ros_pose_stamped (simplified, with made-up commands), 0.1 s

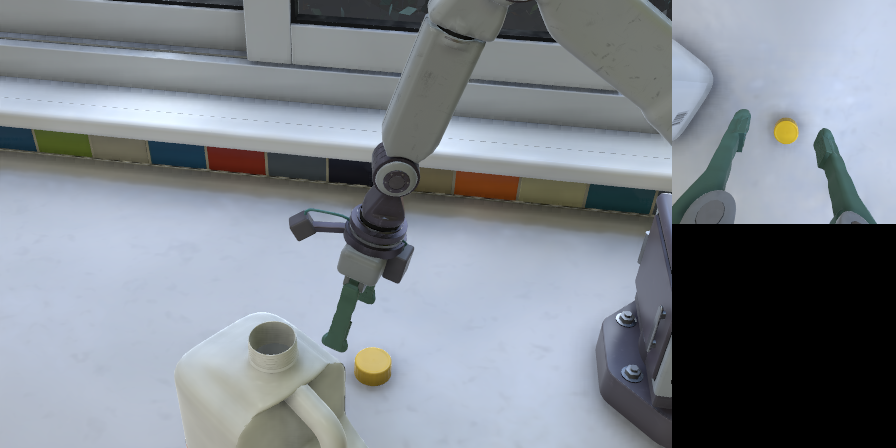R 422 58 101, 20 3 -98, -20 -98 -7, 80. Camera 312 750 778, 14 -78 -61, -98 -18 0
pose: {position: {x: 0.4218, y: 0.0584, z: 0.1011}, orientation: {x: -0.989, y: 0.106, z: -0.100, w: 0.024}}
gripper: {position: 0.0797}

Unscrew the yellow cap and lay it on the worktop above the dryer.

pose: {position: {x: 0.4460, y: 0.0609, z: 0.1415}, orientation: {x: -0.978, y: 0.105, z: -0.176, w: 0.042}}
